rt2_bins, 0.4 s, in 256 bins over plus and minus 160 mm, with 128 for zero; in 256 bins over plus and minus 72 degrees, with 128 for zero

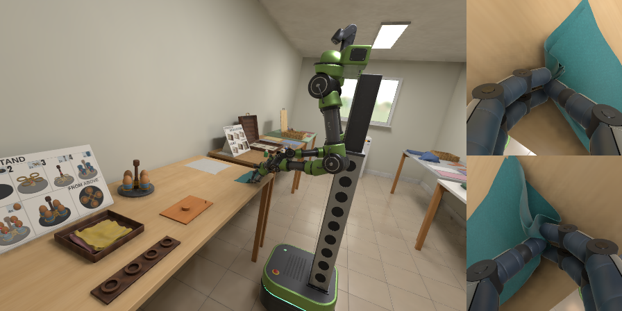R 415 -108 849, 52 0 -86, -62 -69 -38, 0, tips 0 -7 144, 12 4 146, -12 3 147. L 417 106 848, 52 -1 -85, 61 -70 38, 0, tips 0 8 145, 12 -2 146, -12 -2 146. Base. Camera -34 1435 1381, 41 -88 -26, -89 -44 11

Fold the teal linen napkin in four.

0 125 125 129 128 128 128 194 128 96 138 128 158 135 128 160 135 125 131 129 128 128 128 195 128 159 138 128 98 135 128 98 135 128 128 128
